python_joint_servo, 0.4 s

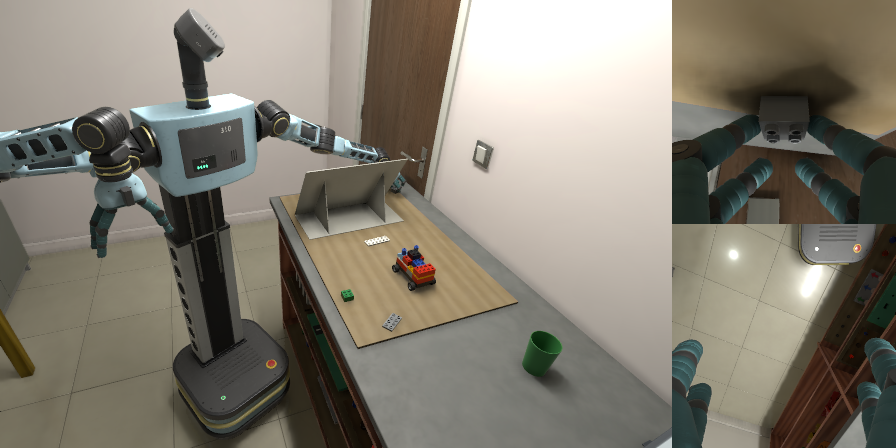R joints 154 79 -129 123 -67 105 133, 349 -320 1254, 0 0 -100, 0 100 0, 112, tips 19 -66 131, 19 66 131, -19 66 131, -19 -66 131. L joints 165 122 -147 30 -135 35 116, 155 886 910, 6 61 -79, -99 10 0, 30, tips 19 23 131, 19 -23 131, -19 -16 131, -19 17 131. Torso joints 839. Base. Camera 1088 -484 1702, -59 61 -53, 70 72 4
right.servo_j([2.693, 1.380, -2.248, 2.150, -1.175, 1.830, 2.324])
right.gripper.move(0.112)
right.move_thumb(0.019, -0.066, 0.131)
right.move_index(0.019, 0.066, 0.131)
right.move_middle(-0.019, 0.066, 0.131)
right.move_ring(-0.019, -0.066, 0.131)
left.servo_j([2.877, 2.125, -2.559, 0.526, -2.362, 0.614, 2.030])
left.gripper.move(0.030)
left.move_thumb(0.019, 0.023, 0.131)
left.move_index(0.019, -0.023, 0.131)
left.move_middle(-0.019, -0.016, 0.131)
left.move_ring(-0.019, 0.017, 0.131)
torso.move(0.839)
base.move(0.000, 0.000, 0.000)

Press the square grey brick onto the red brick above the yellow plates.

right.servo_j([2.693, 1.381, -2.247, 2.150, -1.175, 1.831, 2.324])
left.servo_j([2.546, 2.157, -2.332, 0.836, -2.308, 0.742, 2.070])
left.gripper.move(0.010)
left.move_thumb(0.019, -0.006, 0.118)
left.move_index(0.019, 0.018, 0.108)
left.move_middle(-0.019, 0.018, 0.110)
left.move_ring(-0.019, -0.018, 0.110)
